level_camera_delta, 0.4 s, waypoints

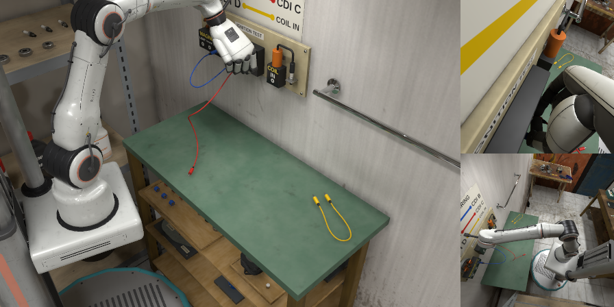R 23 765 1392, 5 93 35, 65 24 -72, 0, tips 24 53 155, 26 77 157, 9 64 89, -14 61 80, -32 59 72. Base. Camera 1049, -1 63 78, 100 2 0

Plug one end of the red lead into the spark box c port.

R500500500501499500505t500494500i499506500m500500501r500500500l500500501 B500500500
